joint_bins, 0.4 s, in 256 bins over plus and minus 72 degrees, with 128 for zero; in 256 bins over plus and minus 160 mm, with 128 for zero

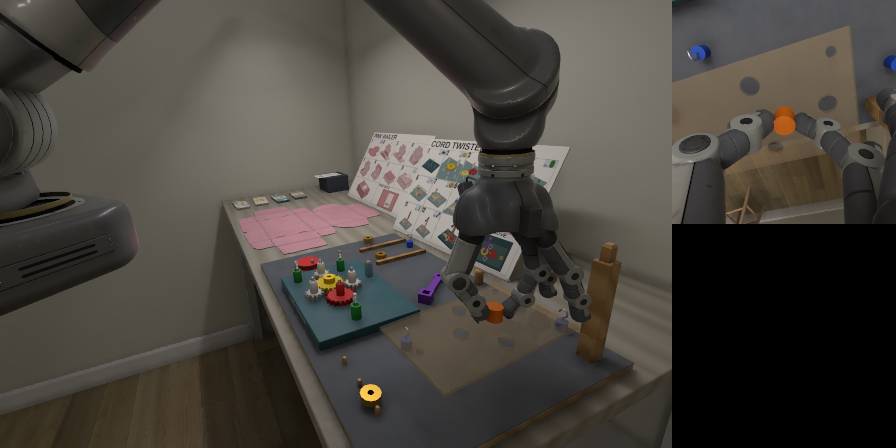R joints 38 46 -26 94 12 54 -37, 381 -499 109, 0 0 -100, 59 -81 1, 16, tips 0 -21 175, 30 95 176, 0 19 178, -30 97 176. Torso joints 804. Base. Camera -63 -547 374, 79 52 -32, 53 -85 -8

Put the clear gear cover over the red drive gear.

122 114 132 142 120 125 113 2 128 128 128 128 128 128 128 128 128 128 126 129 128 128 128 128
